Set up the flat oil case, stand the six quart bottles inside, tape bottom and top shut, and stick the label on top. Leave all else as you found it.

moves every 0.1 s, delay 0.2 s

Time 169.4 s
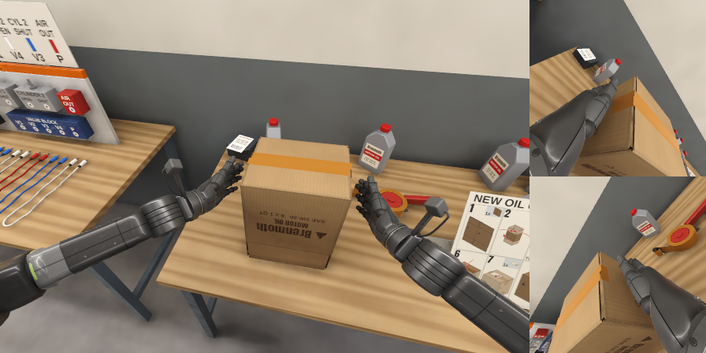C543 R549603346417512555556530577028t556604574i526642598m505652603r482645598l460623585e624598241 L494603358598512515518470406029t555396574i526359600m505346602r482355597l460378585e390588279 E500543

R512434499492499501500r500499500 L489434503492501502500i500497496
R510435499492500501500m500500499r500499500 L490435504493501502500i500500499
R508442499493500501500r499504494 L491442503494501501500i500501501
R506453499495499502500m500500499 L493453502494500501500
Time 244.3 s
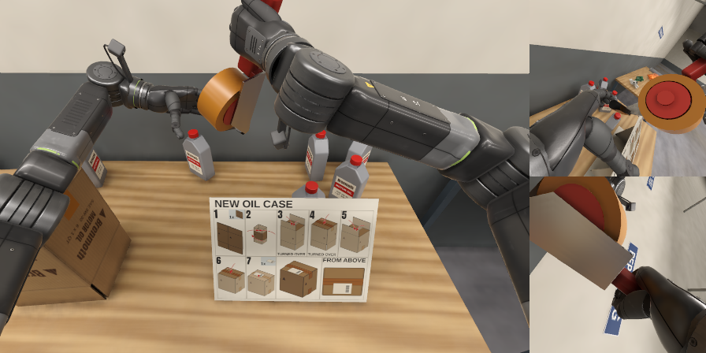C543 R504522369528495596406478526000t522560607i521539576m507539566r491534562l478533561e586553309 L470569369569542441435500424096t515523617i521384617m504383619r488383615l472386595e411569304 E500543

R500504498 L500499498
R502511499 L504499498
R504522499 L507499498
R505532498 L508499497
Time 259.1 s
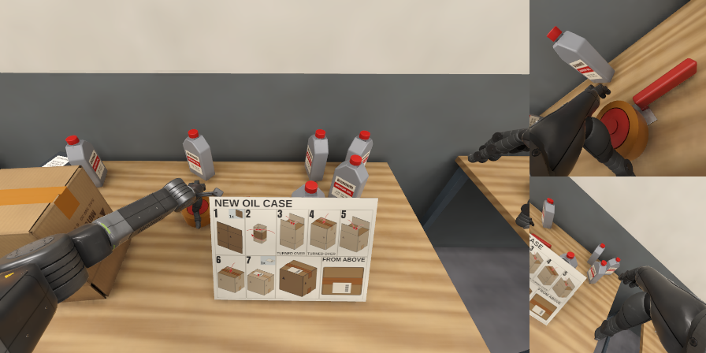C543 R592562312498599514492486599096t532497625i522611622m504610625r487608621l472604602e636533216 L446666386500600502510502400096t515536606i521370607m504369608r487369605l469376585e413593295 E500543

Rt479555468i502514486m500518487l492511489
Rm500509492r499510491
Rt490508496m500505494r499505495l498504495
Rt495503499
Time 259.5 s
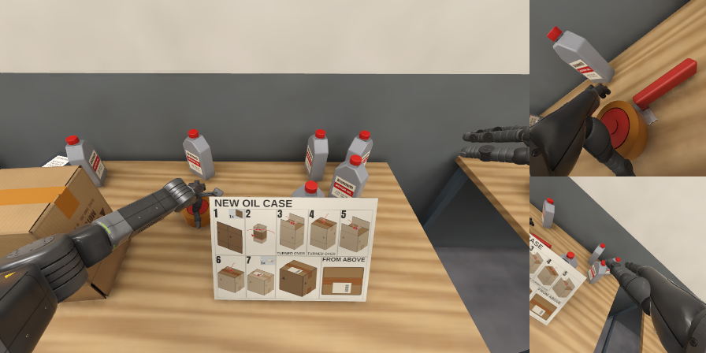C543 R592562312498599514492486599033t566595580i526639602m504648608r483640602l462619590e636533216 L446666386501600502510502400096t515536606i521370607m504369608r487369605l469376585e413593295 E500543

R497500500500501502500 L499494500
R494501502499502504500t499501499m500499500 L499487500
R490504505498503509500m500499500 L499474499e488487501
R486506508498505513500m500504495 L499465498500500499500
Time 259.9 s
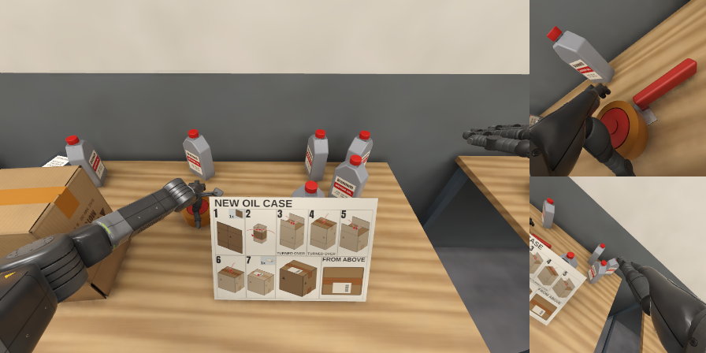C543 R591562313498599514492486599027t556604575i526640601m504650606r482645597l460623585e636533216 L446666386501600502510502400096t515536606i521370607m504369608r487369605l469376585e412593295 E500543

R482508509498507517500t501500500 L501457495500499496500
R480508510498508518500 L503456489499497492500
R480508509497508519500t499500500 L505455483500495487500
R480509510497507519500t497501500i501503496 L507456477500494483500
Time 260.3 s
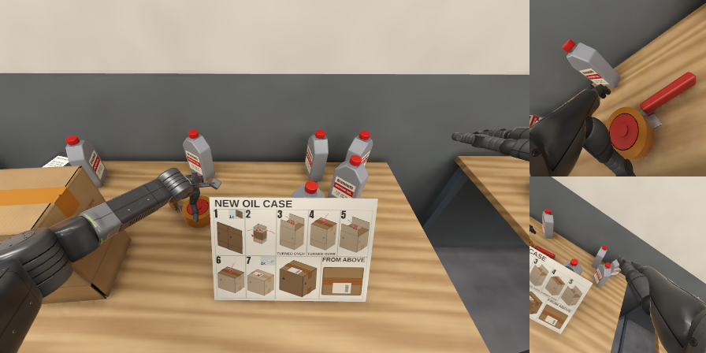C543 R586565315483598512500488599026t556604574i526640601m504649607r482645597l460623585e637535220 L447655386502600502510502401096t515536606i521370607m504369608r487369605l469376585e407588295 E500543

R480509509497507519500t499500500 L508457474500493480500e470490481
R479509509498508519500t499501500 L509457473499493480500
R479509509498508519500t501500500 L509457473499493479500
R479510509498508519500 L509458473500493479500
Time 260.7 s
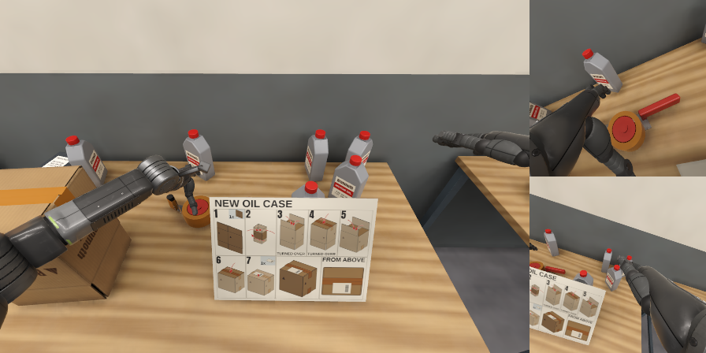C543 R578568319461591511513493599026t554604574i527640601m504650606r482645597l460623585e638538225 L450638378521598504518500402096t515536606i521370607m504369608r487369605l469376585e396585289 E500543

R479510508497508519500 L509459473500493479500
R478510508497508519500 L509458473500493480500
R478510508497508520500t501500500 L510459473499493480500
R478511508497508520500 L510459474499493480500
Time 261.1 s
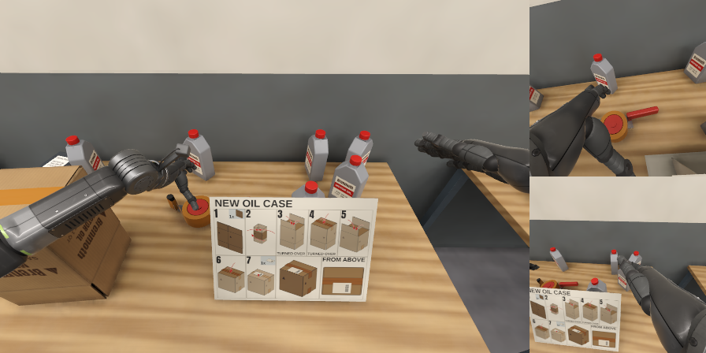C543 R570572323440579514524501597026t556604574i527640601m504650606r482645597l460623585e639541228 L455621368546589507526494404096t515536606i521370607m504369608r487369605l469376585e387582281 E500543

R478511507497508520500 L510459473499494480500e484490481
R478511507498508519500t497501500m500499500 L510458473500494480500e484489481
R477510506498508519500t496501500m500503496 L510459473500493479500
R477511506497508519500t498501500 L510460473500493480500
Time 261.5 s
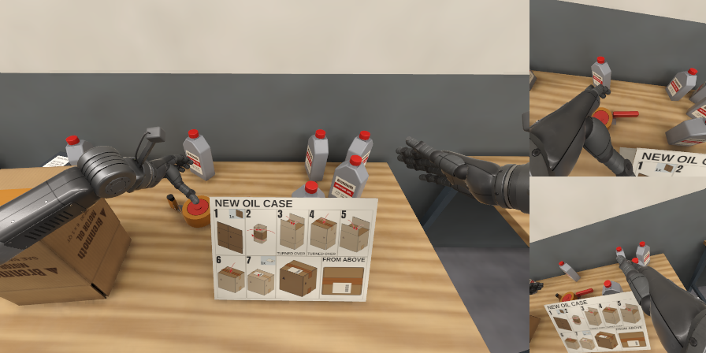C543 R561575326423562518532513594027t557603574i527640601m504650606r482645597l460623585e640545233 L459605359566574512533486407096t515536606i521370607m504369608r487369605l469376585e381579273 E500543

R477510506497508520500t502499500 L511459474500493480500
R477512506497508520500t502499500 L511460473500493480500
R477511506497508519500 L511460473500493480500
R477511505497508519500i500503496 L511460473500493480500
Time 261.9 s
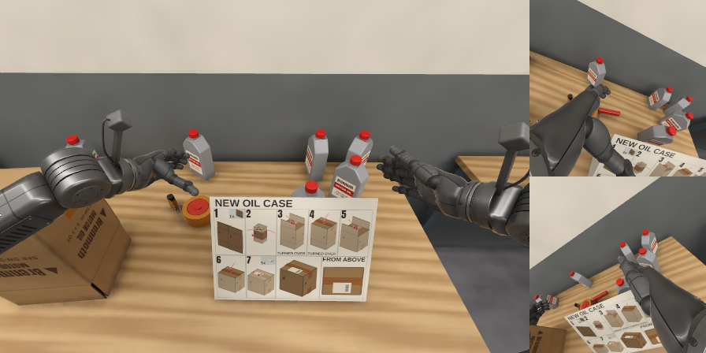C543 R552579329412541525537525590026t555604574i527640601m504650607r482645597l460623585e640552239 L464589349582554520537477410096t515536606i521370607m504369608r487369605l469376585e376576267 E500543

R482508504498507515500 L511460474500494480500
R487505503498505511500 L512462475500494480500
R493501502499503506500 L510469479500495484500e498497496
L507477485500496489500
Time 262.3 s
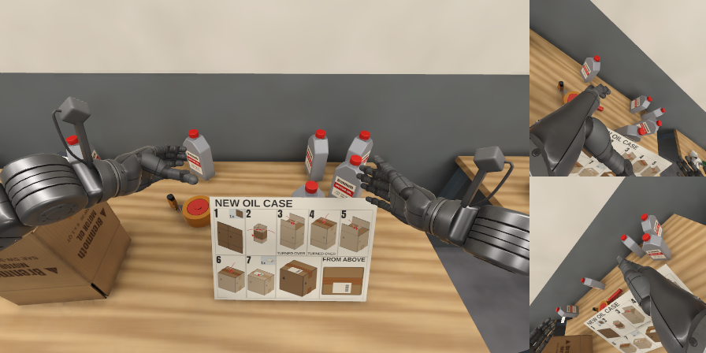C543 R543582331408521532538537585026t556604574i527640601m504650606r482645597l460623585e638562245 L469573339591532528538467414096t515536606i521370607m504369608r487369605l469376585e373574262 E500543

L503487492500498494500
R500500500
L500499500500500499500
hold
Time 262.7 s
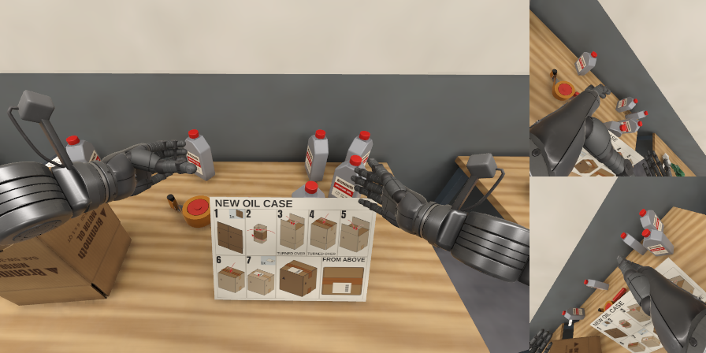C543 R542583332407516535538539584026t556604574i526640601m504650606r482645597l460623585e638565247 L472563333593517533537461416096t515536606i521370607m504369608r487369605l469376585e373574261 E500543

hold
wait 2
R501500501 L501500500
L501500501
hold
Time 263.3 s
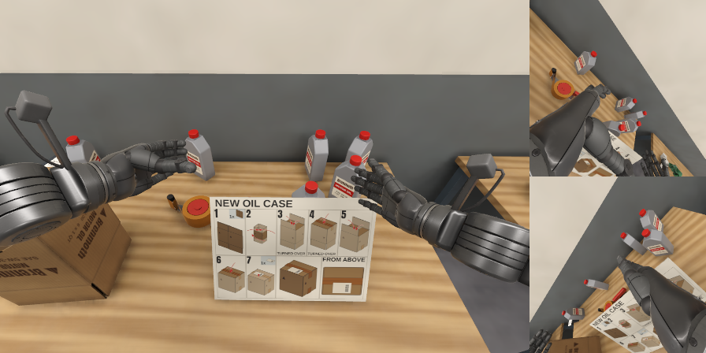C543 R542583332408516535538539584026t556604574i526640601m504650606r482645597l460623585e638565247 L472563333593516533537461416096t515536606i521370607m504369608r487369605l469376585e373574261 E500543

R500500501
hold
hold
hold
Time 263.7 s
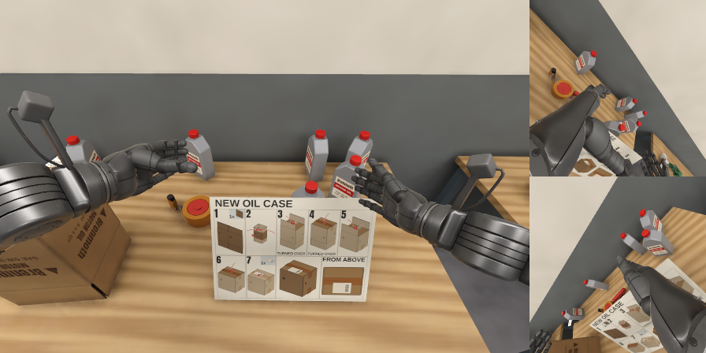C543 R542583332408516535538539584026t556604574i526640601m504650606r482645597l460623585e638565247 L472563333593516533537461416096t515536606i521370607m504369608r487369605l469376585e373574261 E500543

B500505500
B499512501
B497520502
B496527503
B496535503
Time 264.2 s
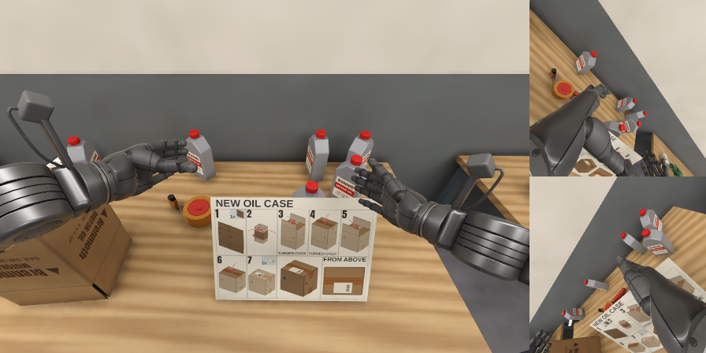C543 R542583332407516534538540584026t556604574i526640601m504650606r482645597l460623585e636565247 L472563333593516533537461416096t515536606i521370607m504369608r487369605l469376585e371574261 E500543

B496542504
B495547504
B494552505
B493557505
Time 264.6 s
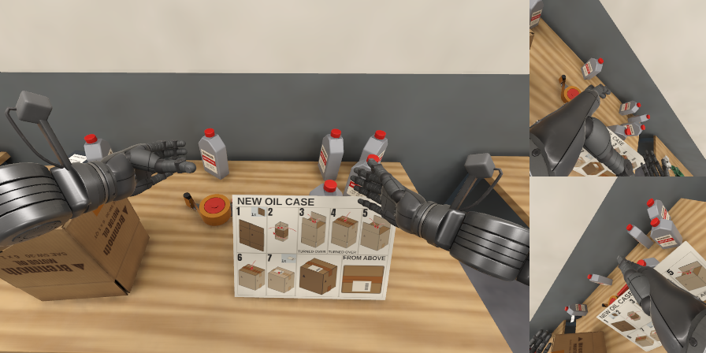C543 R541583332407516534538539584026t556604574i526640601m504650606r482645597l460623585e637565247 L471563333593516533537461416096t515536606i521370607m504369608r487369605l469376585e372574261 E500543

B493561506
R498499499 B492565506
B492567506
B492569506
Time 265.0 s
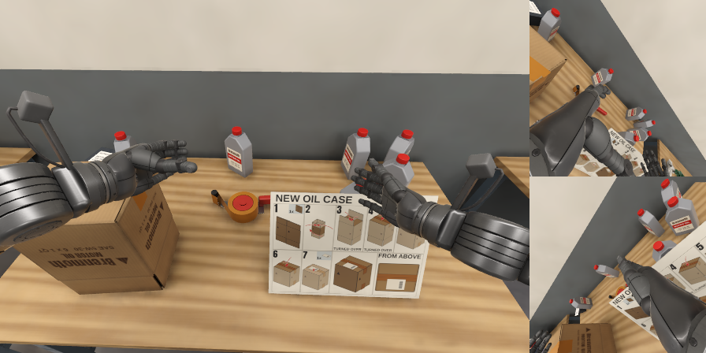C543 R542583332407516534538539584027t556604574i526640601m504650606r482645597l460623585e637565247 L472563333593516533537461416096t515536606i521370607m504369608r487369605l469376585e372574261 E500543

B492569506
B492569507
B492568507
B492567506
